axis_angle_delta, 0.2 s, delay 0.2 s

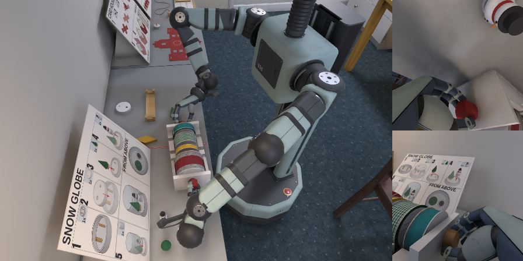R 461 3 64, 36 66 -67, 93 -18 32, 24, tips 12 23 104, 17 59 105, 3 60 105, -10 55 102. L 515 266 60, -21 -98 1, 46 -9 88, 23, tips 12 -20 105, 20 -56 106, 5 -56 105, -8 -34 55. Base. Camera 653 647 839, -23 -59 -77, -93 36 0

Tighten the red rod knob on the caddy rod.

right position: -0.1 -0.1 0.1; rotation: 0.17 0.98 0.06 8.9; gripper: 0.9; thumb: 0.1 1.3 -0.3; index: 0.0 -1.0 -0.2; middle: 0.0 -0.6 -0.1; ring: 0.0 -0.2 0.0
left position: -0.1 0.0 0.1; rotation: -0.19 -0.98 0.00 9.9; gripper: 0.6; thumb: 0.2 -2.1 -0.6; index: -0.1 1.1 -0.3; middle: 0.0 0.8 -0.3; ring: 0.0 0.0 -0.3
base: 0.0 0.0 0.0
